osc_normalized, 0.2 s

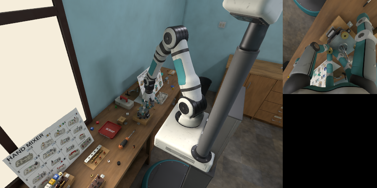R 408 -170 129, 0 0 -100, 98 -21 0, 14, tips 0 -16 146, 98 -31 141, 9 11 147, -9 11 147, -97 -32 141. Base. Camera -21 662 958, 41 -69 -60, -85 -52 2

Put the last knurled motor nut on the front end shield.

[0.003, 0.005, -0.013, 0.000, 0.000, 0.000, 1.00, 0.000, -0.013, 0.007, 0.000, 0.000, 0.000, 0.007, 0.007, 0.004, -0.003, 0.016, 0.008, 0.000, 0.000, 0.000, 0.000, 0.000, 0.000]
